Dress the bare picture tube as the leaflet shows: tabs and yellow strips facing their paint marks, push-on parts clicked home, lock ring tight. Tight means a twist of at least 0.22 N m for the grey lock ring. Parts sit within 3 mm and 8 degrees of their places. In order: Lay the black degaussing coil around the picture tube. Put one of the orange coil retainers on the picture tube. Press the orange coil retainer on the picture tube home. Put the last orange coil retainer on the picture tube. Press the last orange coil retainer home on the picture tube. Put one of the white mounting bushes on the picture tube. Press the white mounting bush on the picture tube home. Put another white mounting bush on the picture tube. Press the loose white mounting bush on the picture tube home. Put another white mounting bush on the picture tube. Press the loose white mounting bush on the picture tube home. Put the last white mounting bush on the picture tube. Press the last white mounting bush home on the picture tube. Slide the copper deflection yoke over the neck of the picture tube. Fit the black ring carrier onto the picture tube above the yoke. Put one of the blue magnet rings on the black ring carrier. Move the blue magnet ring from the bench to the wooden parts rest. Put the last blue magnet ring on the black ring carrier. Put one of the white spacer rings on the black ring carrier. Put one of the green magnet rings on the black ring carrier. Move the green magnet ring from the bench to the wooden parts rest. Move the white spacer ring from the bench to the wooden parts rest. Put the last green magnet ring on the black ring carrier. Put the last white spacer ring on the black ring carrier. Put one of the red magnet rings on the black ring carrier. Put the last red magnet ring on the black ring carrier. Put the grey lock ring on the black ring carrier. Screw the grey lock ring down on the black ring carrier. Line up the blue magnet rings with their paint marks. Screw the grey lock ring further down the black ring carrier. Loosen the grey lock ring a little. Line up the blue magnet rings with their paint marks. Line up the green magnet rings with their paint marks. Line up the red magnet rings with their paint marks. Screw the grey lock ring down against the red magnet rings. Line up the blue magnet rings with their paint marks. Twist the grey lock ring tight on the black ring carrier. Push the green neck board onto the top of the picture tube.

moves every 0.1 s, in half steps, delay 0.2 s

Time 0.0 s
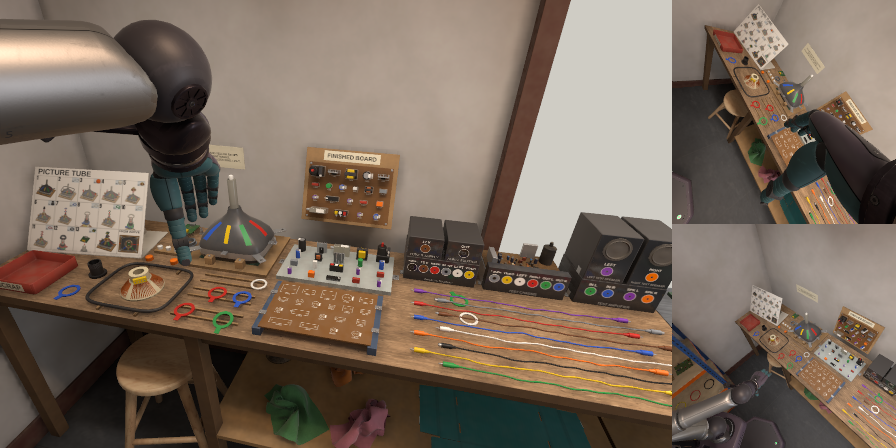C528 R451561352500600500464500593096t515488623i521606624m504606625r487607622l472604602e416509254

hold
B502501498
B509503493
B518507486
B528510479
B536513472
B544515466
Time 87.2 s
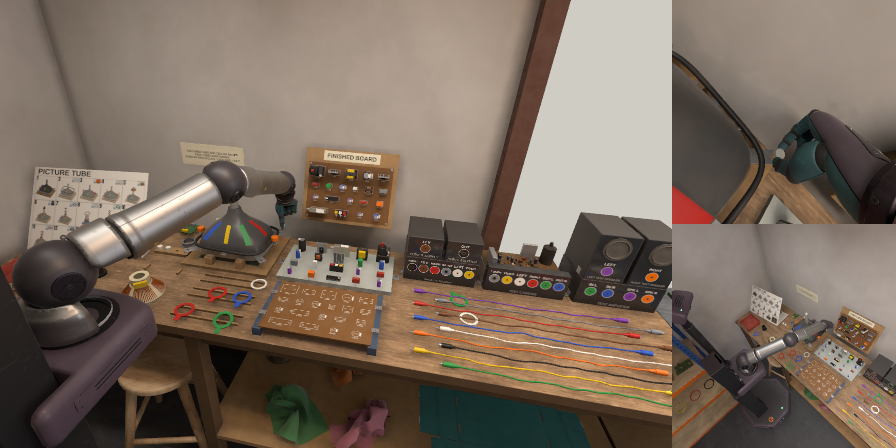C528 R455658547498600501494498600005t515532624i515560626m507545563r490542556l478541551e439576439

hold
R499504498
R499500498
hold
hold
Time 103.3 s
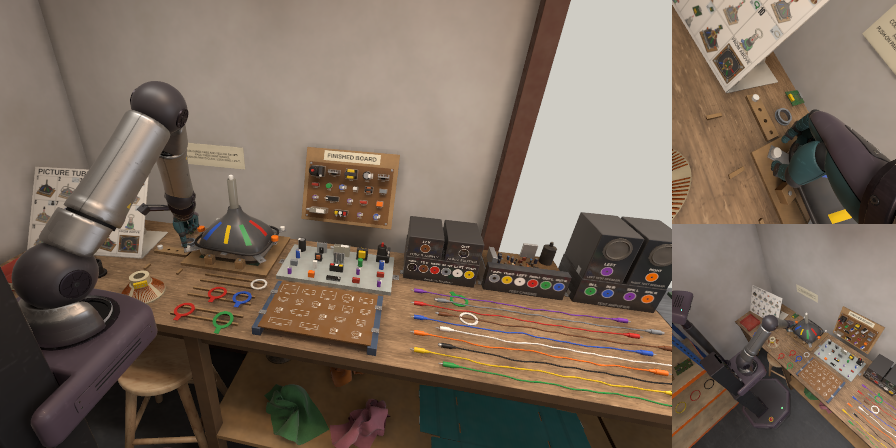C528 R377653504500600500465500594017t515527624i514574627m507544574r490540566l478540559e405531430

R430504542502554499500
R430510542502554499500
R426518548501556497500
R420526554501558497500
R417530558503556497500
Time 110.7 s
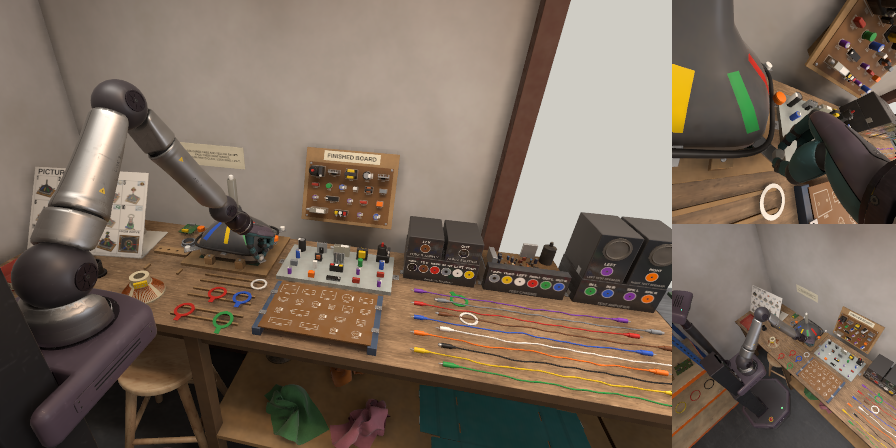C528 R444660493504600498566498575005t515532624i516559626m507545563r490542556l478542551e391535437

hold
hold
Rt501505499i501495499
R499500498t500499500i500499500
Rt500498500i500502500
R501498497t500496500i500504500
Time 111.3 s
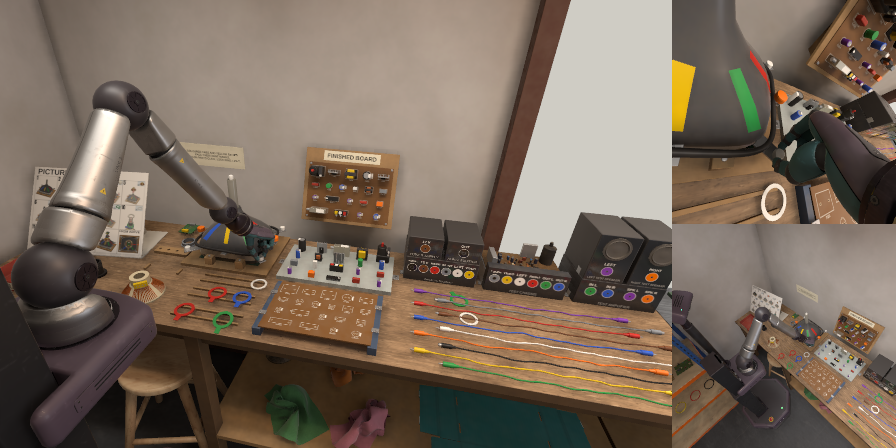C528 R444660494504600499566498575006t515531624i516560626m507545563r490542556l478542551e392536437

R501490497t500496500i499504500
R501480497i499504500m500500501
R500472496501500502500t500499500i499503499m500500502r500498503l500499501
R497470493501500504500t500501500m500499507r500498506l501498505
R494478483503500507500t500501500m500499505r500499505l500498504
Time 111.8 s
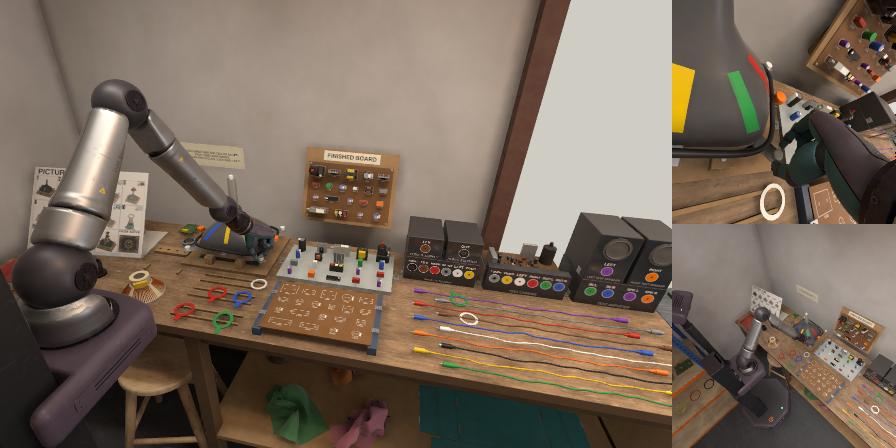C528 R444658494504600499566498575013t515527624i515565626m507545563r490542557l478542551e391534436

R487490477503500507500m500497505r500500503l501498506
R485502473m499498504r500500502
R487508477r500500502l501500504
R492512484501500502500r500500502l500500502
R496514491m500501502r500500502
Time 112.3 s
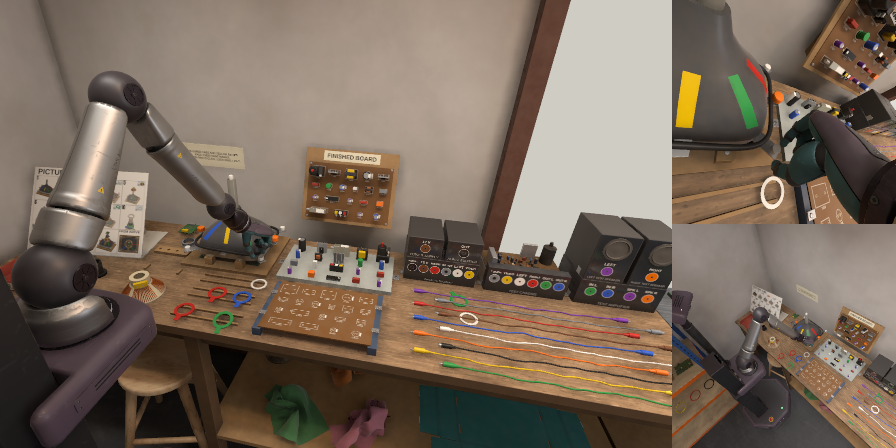C528 R442656490501600500566499575011t515527624i515566625m506541571r490540563l479539558e394530432

R498518494r500500502
R499518496r500500502
R499522496m500501501
R499526496m500501501
R498532494
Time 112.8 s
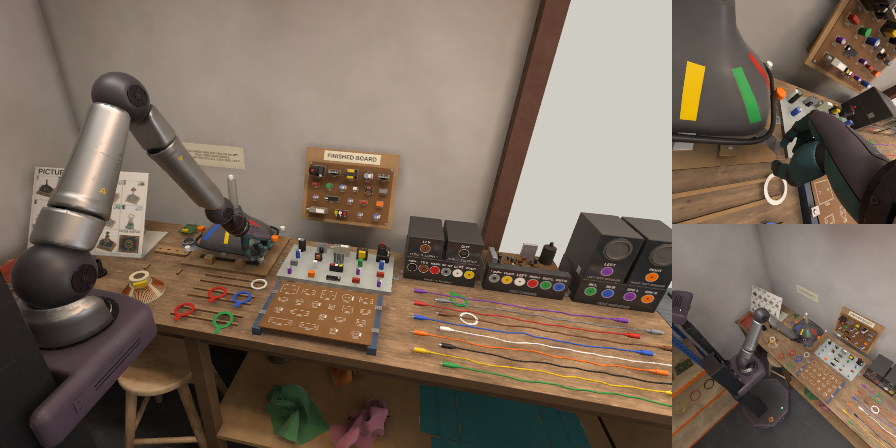C528 R442658489501600502566498575011t515527624i515565624m506542573r490540566l478539559e396531432

R497536493i500503502m500501501
hold
Ri499505503
R492534490i499507503
Ri499508503
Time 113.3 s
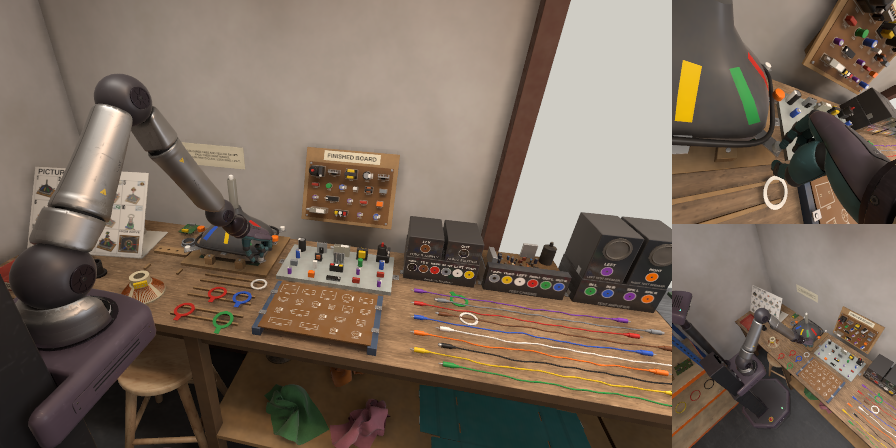C528 R443659490502600504566496575010t515527624i516562624m506543574r490540566l478539559e396532433

Ri499510503
Ri499511503
R492530490
R492510490i499512503
R495488491i499513503
R495484493
hold
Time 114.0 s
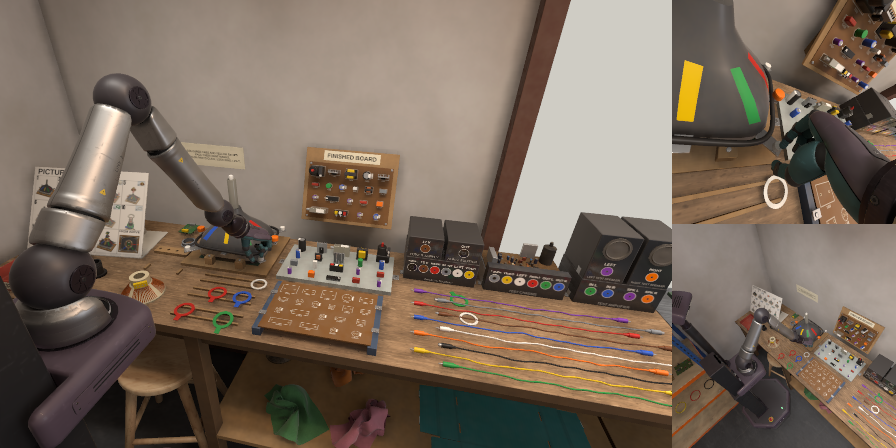C528 R442658489501600503566497575012t515528624i515565625m506544574r490540566l478539559e395531432

Ri500499499
Ri500493498
Ri500493498
Ri500495499
Ri500498500
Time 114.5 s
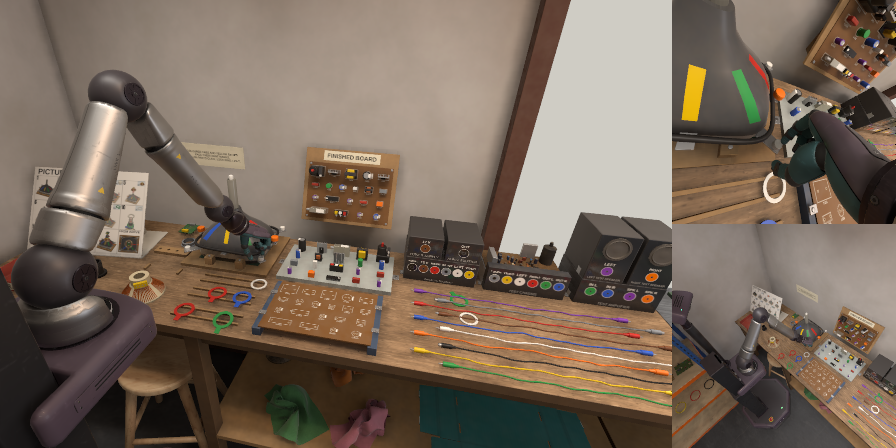C528 R441657489500600500566500575014t515528624i515570626m506544574r490540566l478539559e395530431

Rt500496501i500505501m500500504
Rt499484503i501517503m499503521
Rt500470501i504529501m498525542
Rt500466498i507531498m498552545
Rt501475496i506522496m500550529
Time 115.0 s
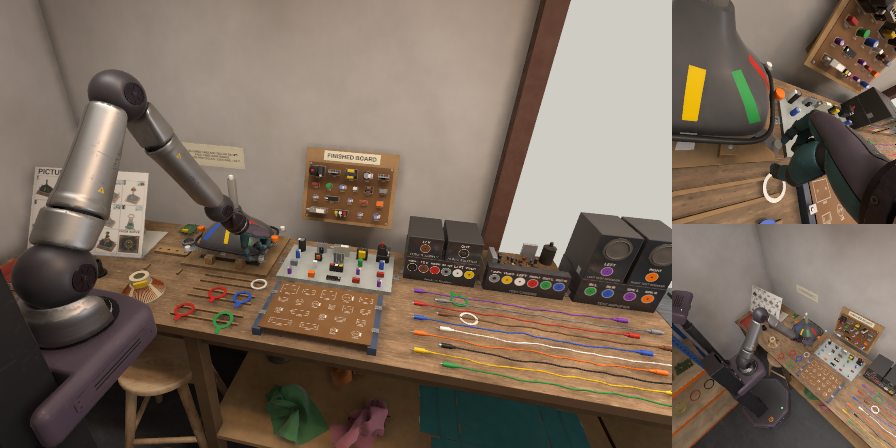C528 R441656489500600500566500575038t515513627i516584628m505547597r490540566l478539559e395530431

Rt500487497i505511497m502537508
Rm502520500
hold
hold
R484480498501498504500t500505501i500492501m500493500
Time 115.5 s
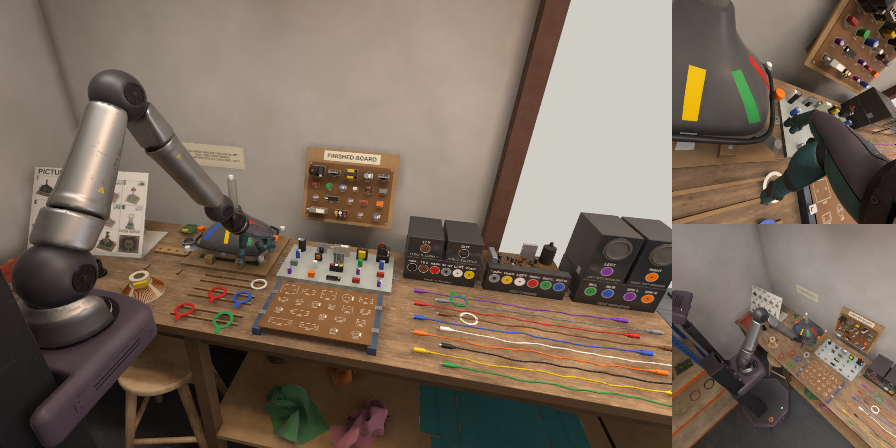C528 R441656489500600500566500575096t515488623i523606624m506605625r490540566l478539559e395530431

R466464494504496505500t500511501i500484501m500488500
R437452486508494510500t500515501i500485501m500488500
R412454476511490513500t500513500i500490500m500488500
R386462467514488518500t500505500m500495500
R370470458514486520500t500504500m500495500
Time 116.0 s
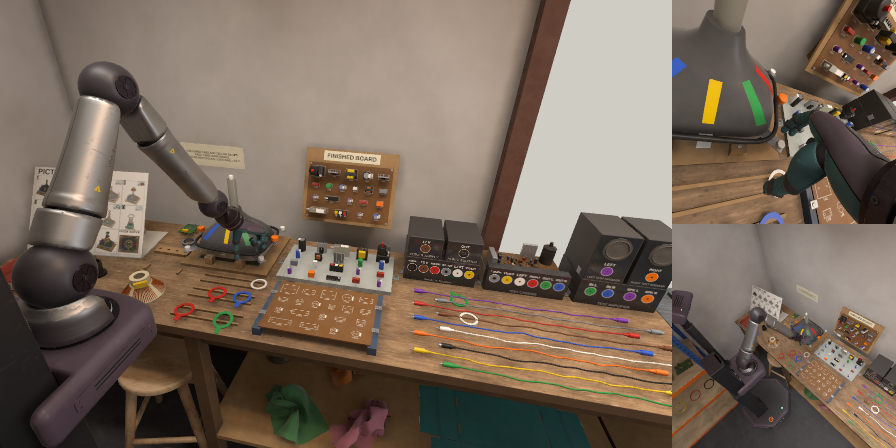C528 R433651488496600504564500577073t515503624i523589625m506593625r490540566l478539559e393524425

R356480450515486522500t500505500i500498500m500499500
R348486445516486524500t500510500i500496500m500497500r500500498l501501498
R343494443516484524500t500501500i501500500m500499500r500500501l501500500
R342498441516484524500t500497500r500500501
R342502441514484525500i500502500r500500501l500500501
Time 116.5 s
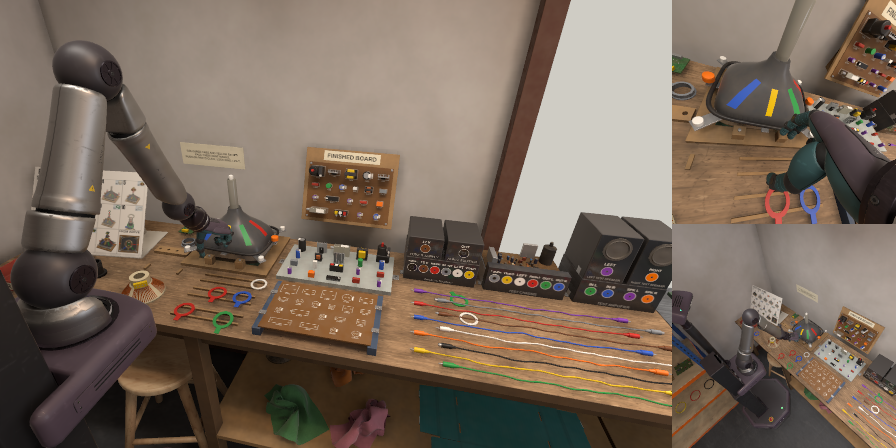C528 R404647480481597513557500582060t515511624i523585625m506588625r490540565l479539558e395517413

R344506440514486525500
R351508442512486525500
R363510444511486522500
R382508451509488518500
R403506460508492514500
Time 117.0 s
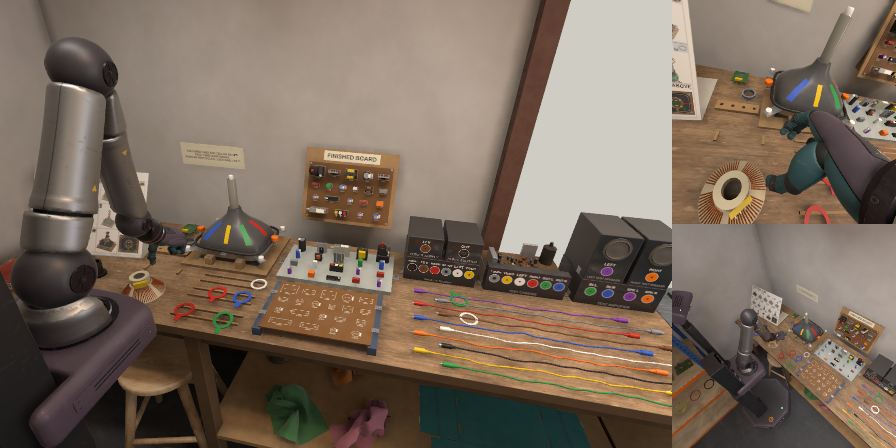C528 R373648469465592519548500588066t515506624i523587625m506588625r490540566l479539559e393517413

R439504474
R468502484502498506500
hold
hold
hold
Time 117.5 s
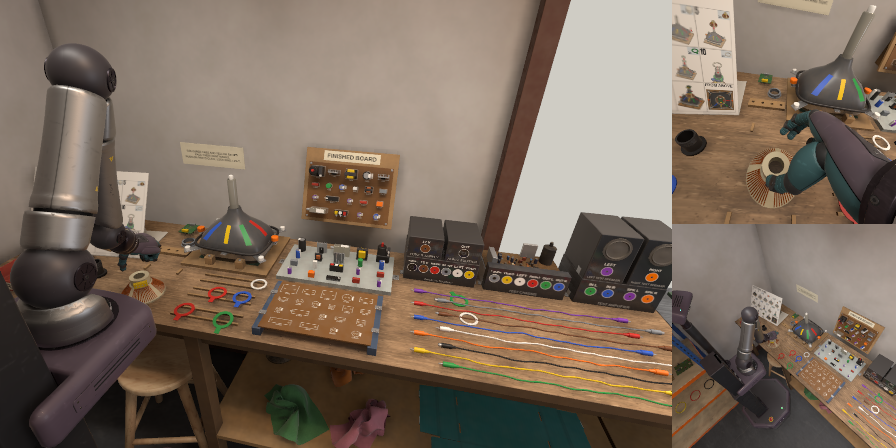C528 R360648465458588521545500589066t515506624i523587625m506588625r490540566l479539559e389519418

hold
R499520498
R499542498
R499558496
R499558498
R501550497
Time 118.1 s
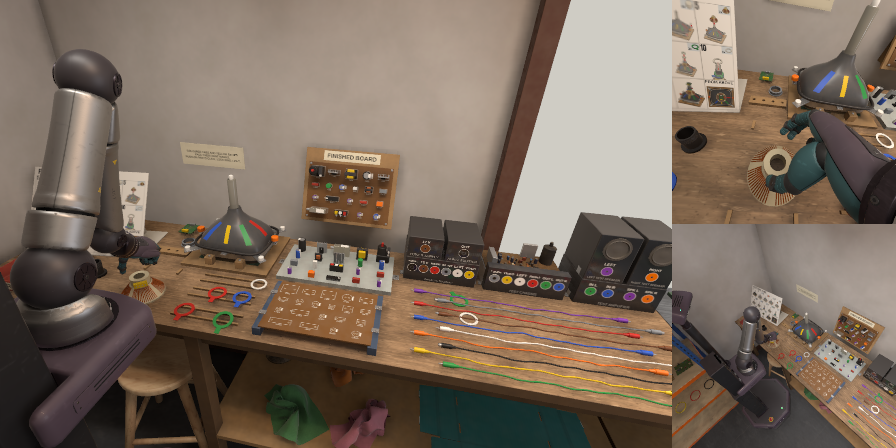C528 R360653465458588521545500589066t515506624i523587625m506588625r490540566l479539559e390524424

R501540497
R500530496
R501524497t500506500i500495500m500495500
R501518497
R502512499i500495500m500495500
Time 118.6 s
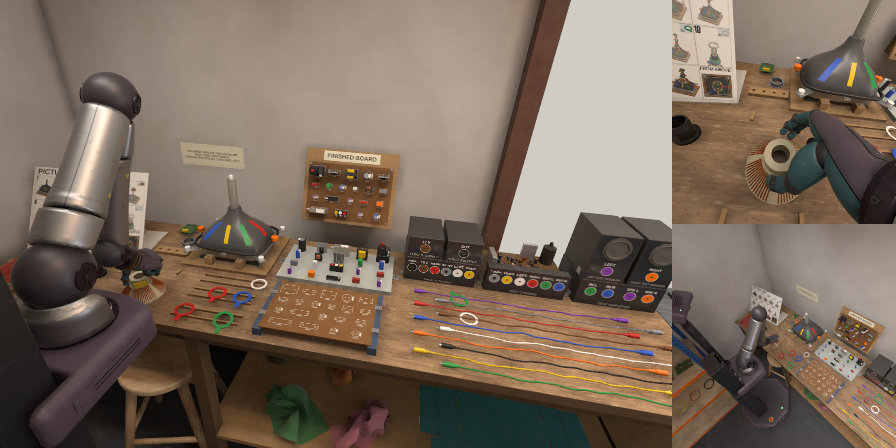C528 R359662464458588521545500589064t515507624i523586625m506587625r490540566l479539559e390532434

Rt500504500i500495500m500495500
R501502497t500504500i500495500m500495500
R501500497t500504500i500495500m500495500
Rt500504500i500495500m500495500
Rt500504500i500501500m500495500
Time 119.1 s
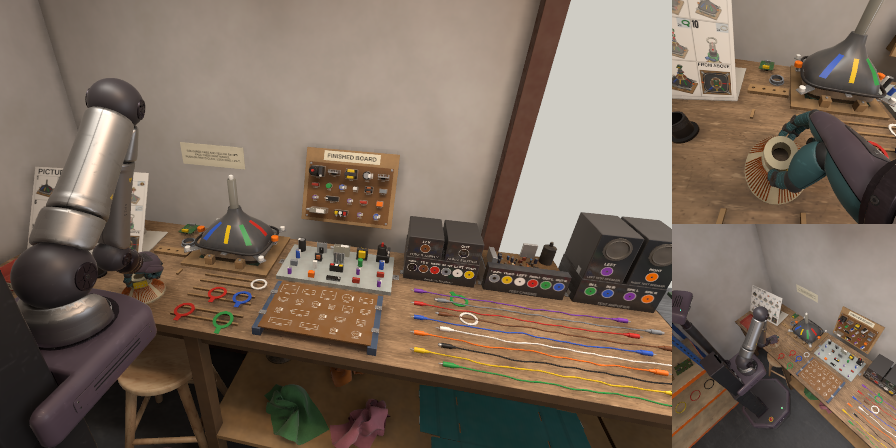C528 R359663465458588521545500589049t515515624i524579625m506578625r490540566l479539559e390534436

Ri500498500m500498500
R501498497t501513498i499494499m500495498r500500498l500500498
R501488497t501521496i499489498m500491497r500500497
R502474499t501523495i499489498m500490497r500500497l501500497
R510446509501504502500t502524495i499487498m500488497r500500497
R521422520501508502500r500500497l501501498
R535394534501512502500r500500497l500500498
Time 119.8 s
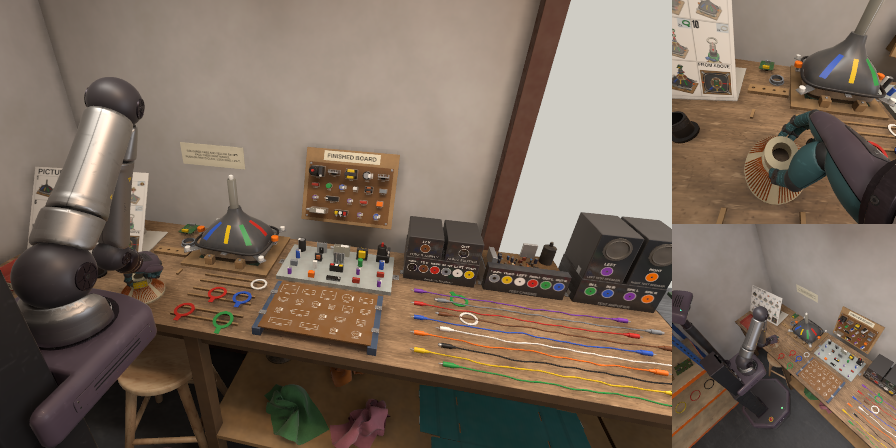C528 R359662465458588521545500589044t514517624i524577625m506577625r490540563l479539557e390531433

R543376544501514502500m500488497r500500497l500500498
R551362553501516504500
R555356560501516508500r500501497l500501498
R559354565502516510500
R565354567502516510500
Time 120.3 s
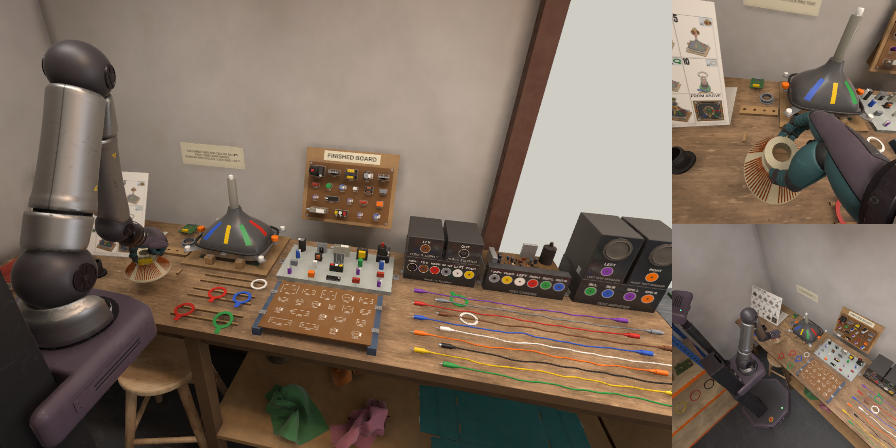C528 R367640473459588525552501585044t514517624i524576625m506576625r490540559l479540554e390513405

R567356568502516510500t503524495r500501498l500501498
R570358571502516510500
R572360575502516510500
R573364579501518508500r499502499
R579370583500522504500
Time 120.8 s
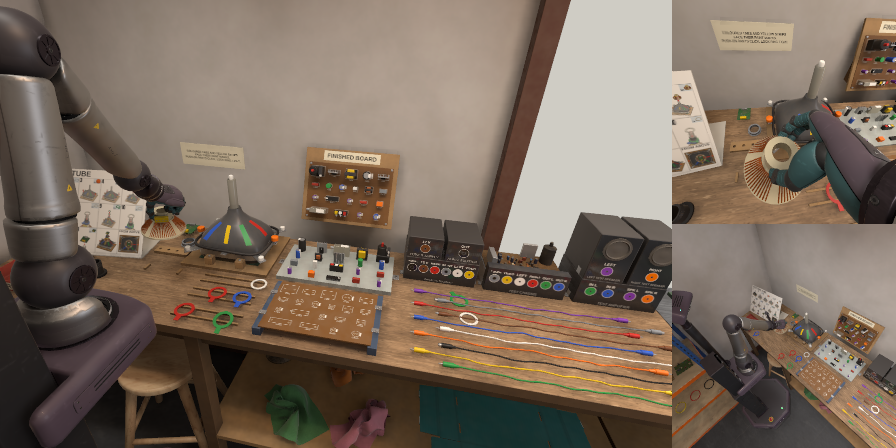C528 R379612487456585530561504579044t515517624i524576625m506576625r490541556l478541551e386507384

R585378587498526501500
R588392590496532495500
R588406590496538491500
R586426589495540487500
R583446586497542486500
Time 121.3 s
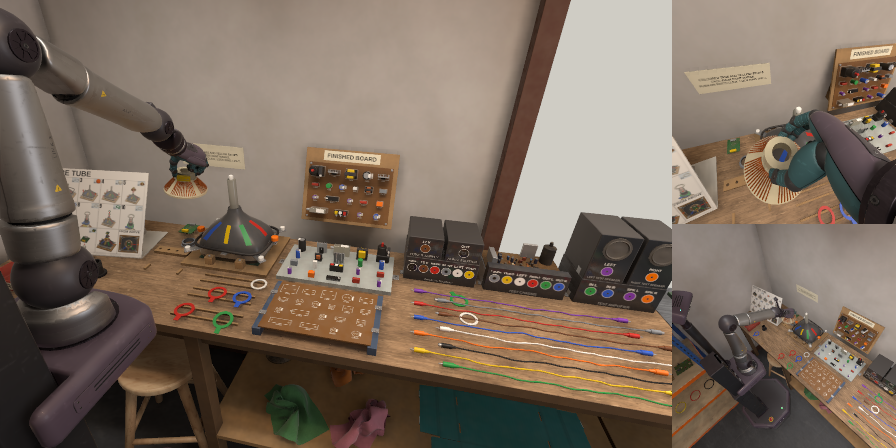C528 R395589504460584536573506568044t515517624i524576625m506576625r490543556l478541551e383508387

R578472579497540486500
R573494573498536490500
R562514562499528492500
R551526549500520496500
R535522529
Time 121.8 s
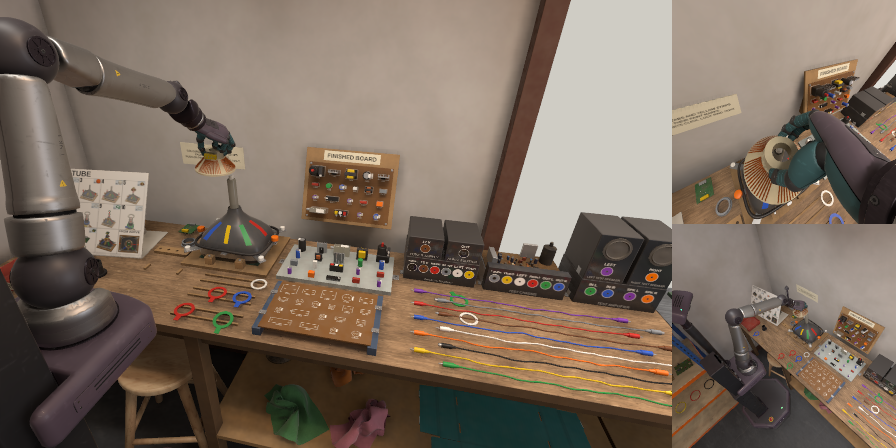C528 R412582521477588541589502546044t515517624i524576625m506576625r490543556l478541551e378512404

hold
R509502501
hold
hold
hold
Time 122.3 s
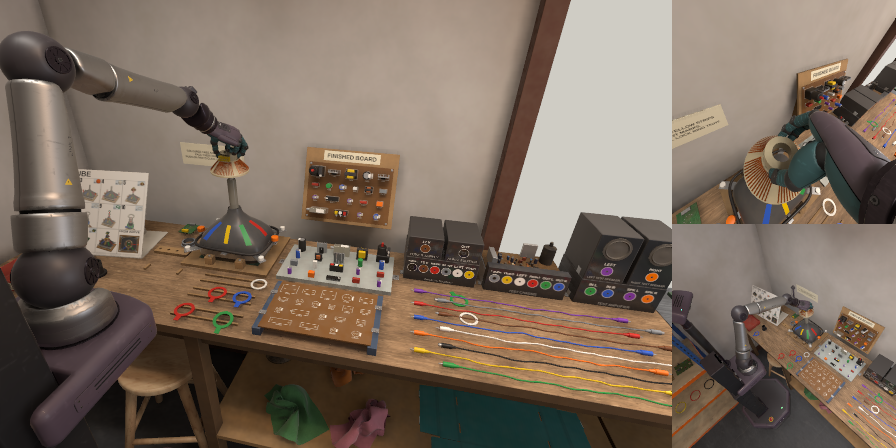C528 R418585526481588543592500540044t515517624i524576625m506576625r490543556l478541551e377515409

R501498497t504524495
hold
R502498499497500499500
R501500502491502499500
R501508504489502498500
R501520502
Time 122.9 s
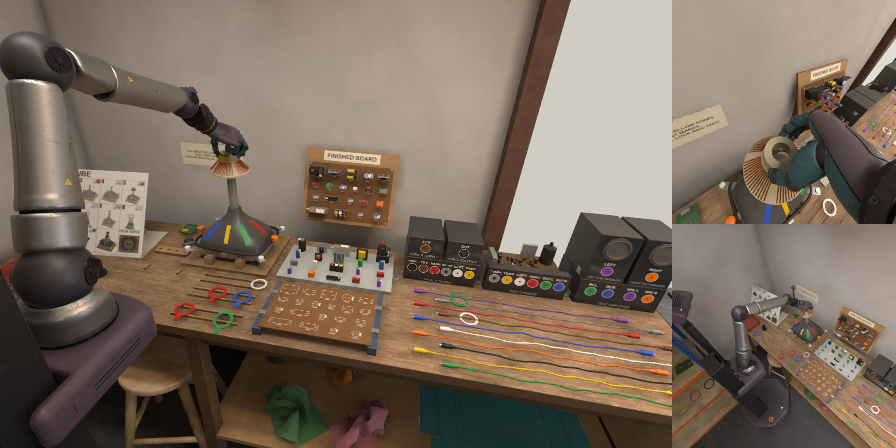C528 R418585526481589542592500540044t516517624i524576625m506576625r490543556l478541551e377515410

R502538499
R501554497
R500570496
R500580496
R501584497
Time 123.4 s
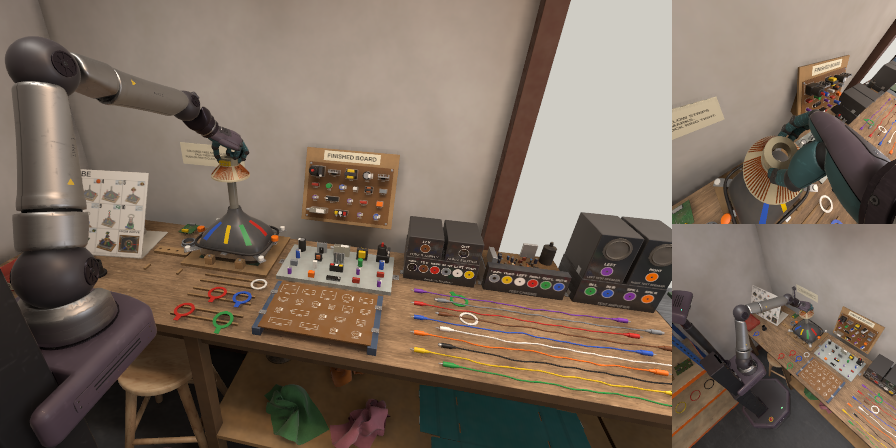C528 R418592527482591538592501539044t516517624i524576625m506576625r490543556l478541551e376518414

R501588497
R501588497t501524495
R501590497
R501586497
R501578497
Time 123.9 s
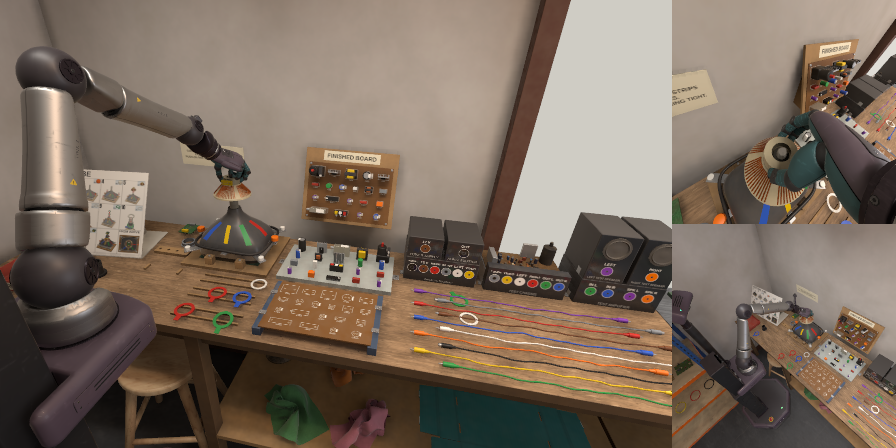C528 R418610527482591538592502539044t516516624i524575625m506575625r490543556l478541551e374522422

R501566497
R501552497
R501538497
R501528497
R501522497
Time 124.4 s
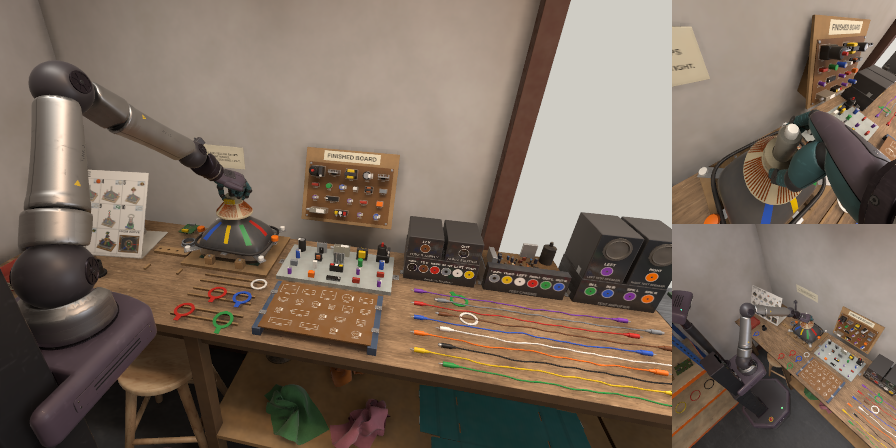C528 R418624527482591538592501539044t515516624i524575625m506576625r490543556l478541551e371528428

R501516497
hold
hold
R501502497
hold
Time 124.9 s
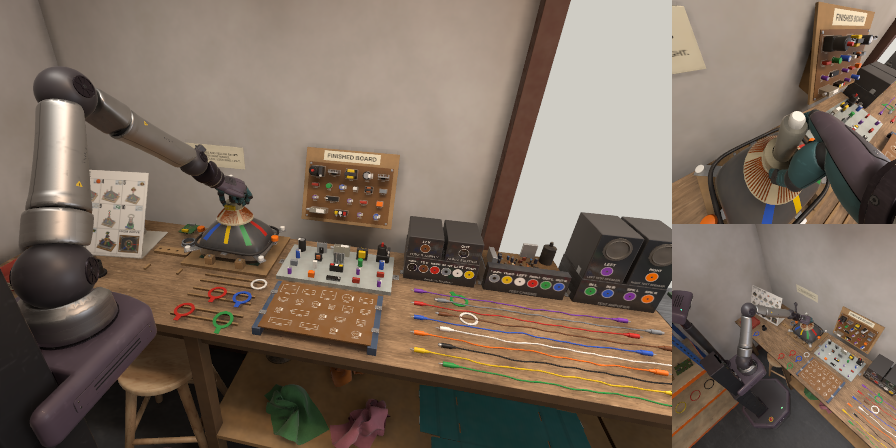C528 R418628527482591538592501539044t515516624i524575625m506576625r490543556l478541551e371529430

hold
R501504497t502513498i499495499m500494498
R501506497t501500500i499500500m500499500
R501504497t500498500i500502500m500502500
R501500497t500496500i500504500m500504500
R501490497t500494500i500507500m500507500r500499502l500499501
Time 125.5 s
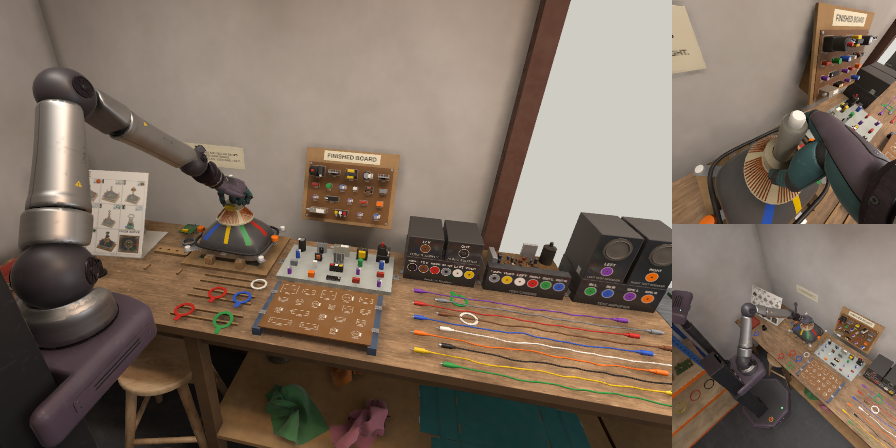C528 R418628527483591539592501539046t515515624i524576625m506576625r490543556l478541551e370530430

R501476497m500507500r501497503l501497503
R503452497t500498500m500504500r500498506l501498505
R501434497m500501500r500499504
R502412499m500499500l500500502
R501398497r500500502l500501503
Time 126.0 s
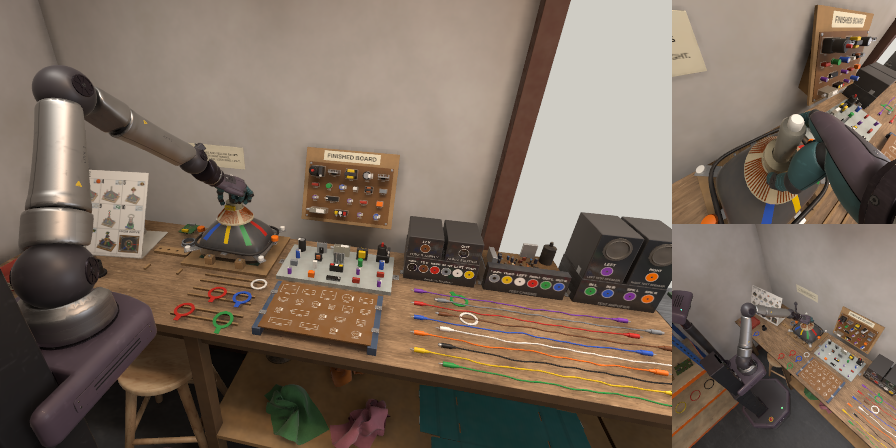C528 R418625527482591538592501539059t515509624i524583625m506584625r490540560l479539555e372527427

R506386493498496501500l500500504
R510382487497490499500t500501500r500500504
R505388481497482499500t500507500i499497500m500497500l501500501
R494400472495476498500t500503500i500497500l501500500
R471424464494472496500t500508500i500495500m500496500
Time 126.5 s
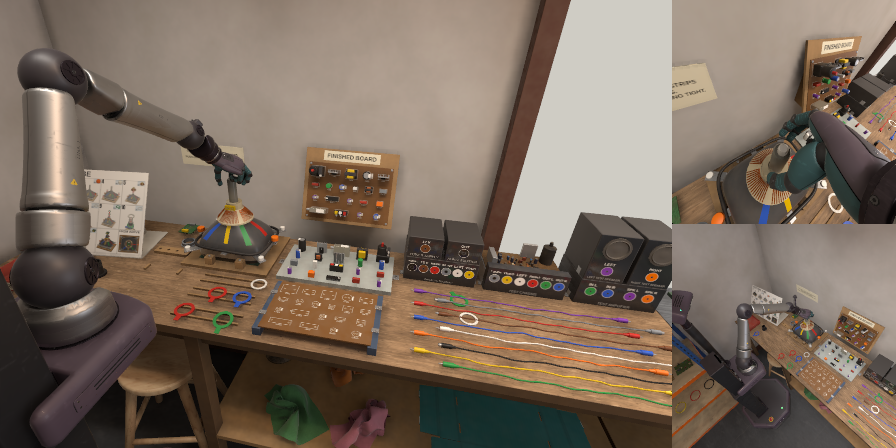C528 R418604526482591537591501541058t515510624i524583625m506583625r490540564l478539559e377519416

R447446458493468494500t500499500i500499500m501500500
R421476451493464494500m501500500
R400500446492464495500m500501500
R384524444492464495500
R371540445493464494500m499500500
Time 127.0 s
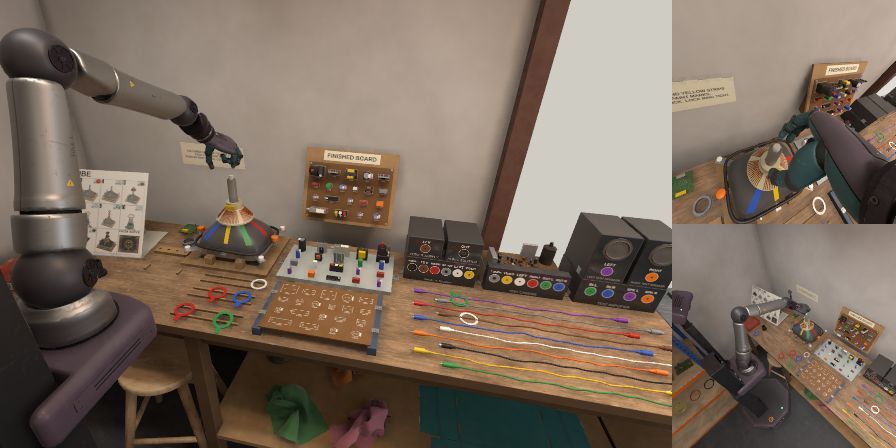C528 R409592518478593529581501559051t515514624i524580625m507581625r490541565l479539559e380512404

R365558445493462494500
R361568444495462493500
R359576447495462493500
R360582449495464493500
R361586451495464493500
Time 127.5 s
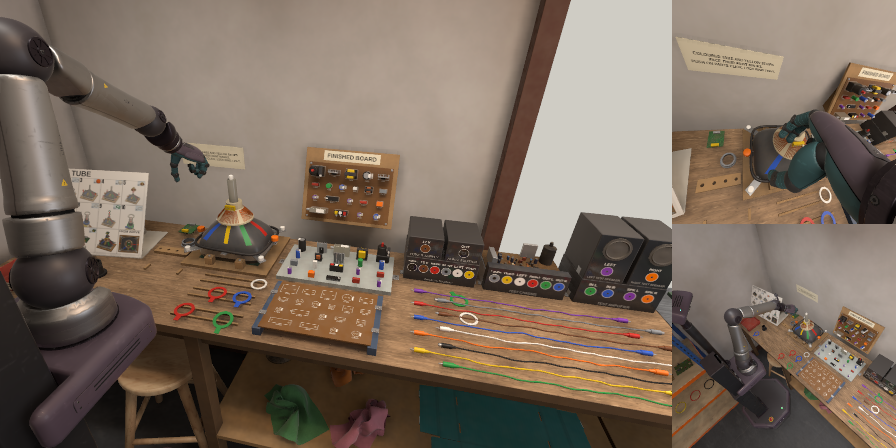C528 R383602508476595519563501577052t515513624i523580625m506581625r490541565l479539559e375511398

R362590453495464493500
R364592454495464491500
R365594456496464491500
R366596458497464493500
R368598457499464492500
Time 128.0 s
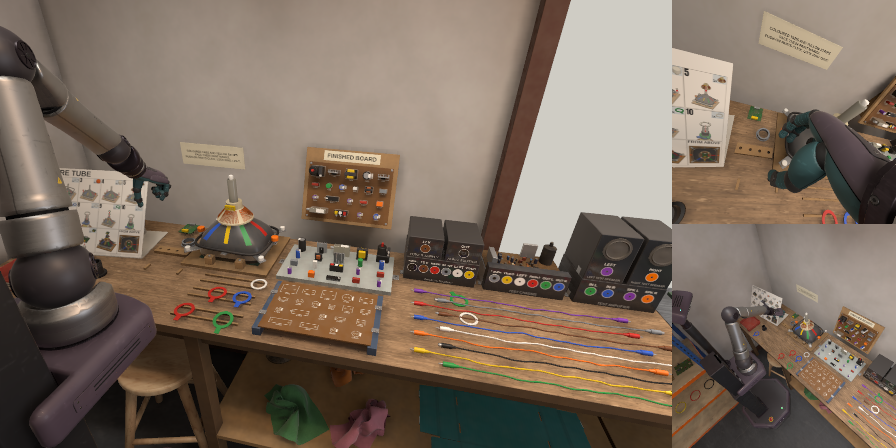C528 R355620499478597509542501591052t515513624i523580625m506581625r490541565l479539559e364514401

R370598458499464492500
R373596459499464492500
R380590463499466492500
R390582465500468494500
R407570471500474494500
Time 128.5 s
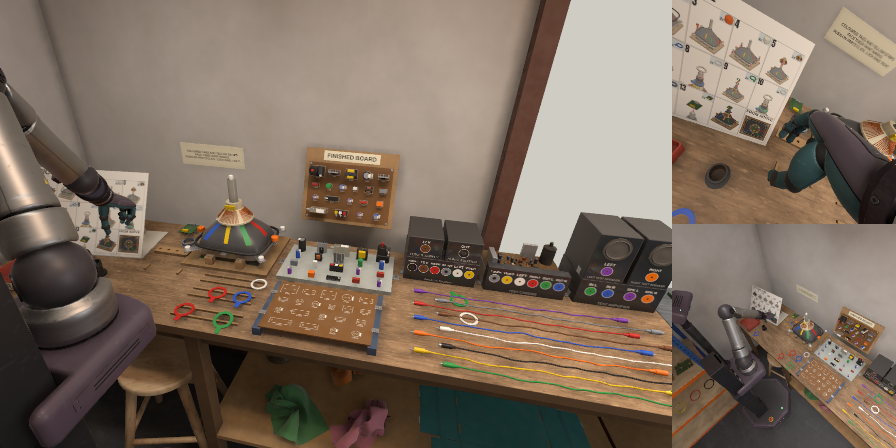C528 R329640492483598503519500598052t515513624i523580625m506581625r490541565l479539559e343524405

R426556475500480496500
R451536485
R475518490
R492506495500496500500
hold
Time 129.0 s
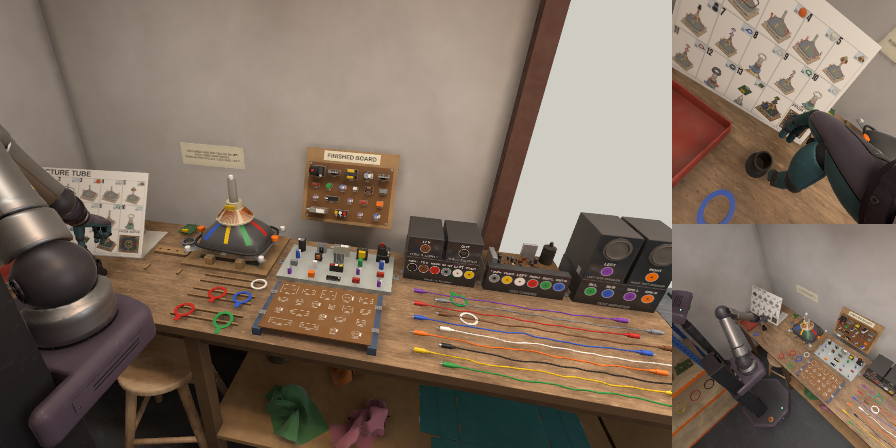C528 R313652487486599500504500600052t515513624i523580625m506581625r490541565l479539559e332532405

hold
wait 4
R504496499
hold
hold
R502498499
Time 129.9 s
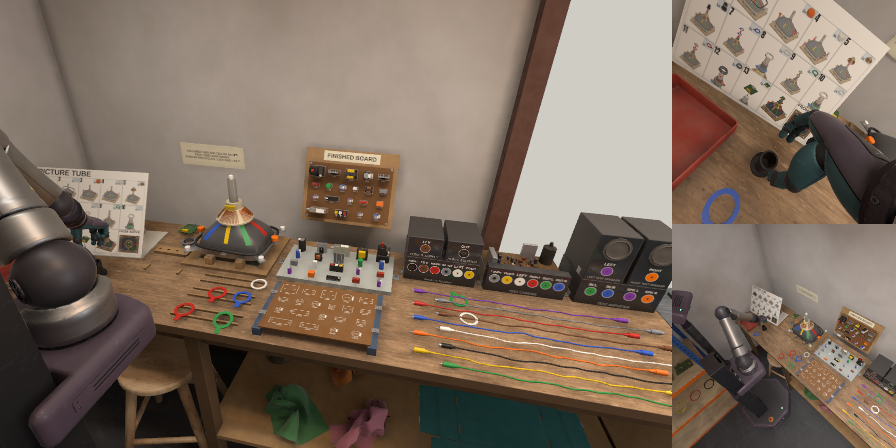C528 R312652487486599500502500600052t515513624i523580625m506581625r490541565l479539559e332532406

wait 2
R501520497
R499540498
R499556496
R499560498
R501552497503502501500
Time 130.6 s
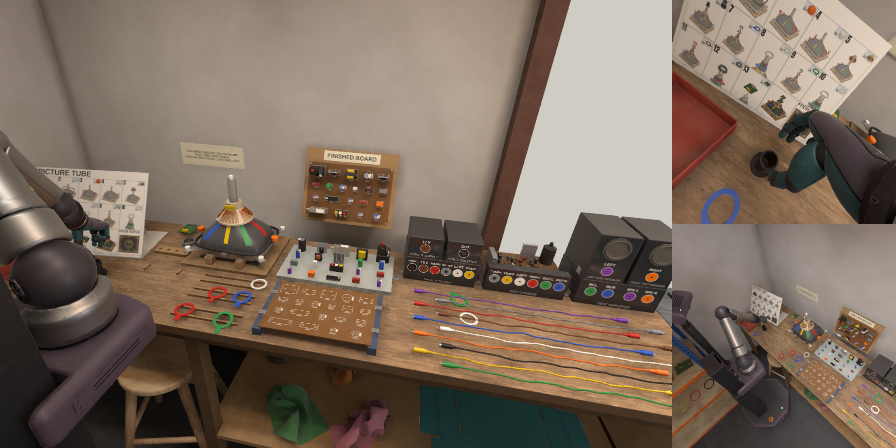C528 R312656487486599500502501600052t515513624i523580625m506581625r490541565l479539559e328536407

R503542497
R501530497
R501522497500500500500t500505500i500495500m500495500
R502516499
R502512499t500505500i500495500m500495500
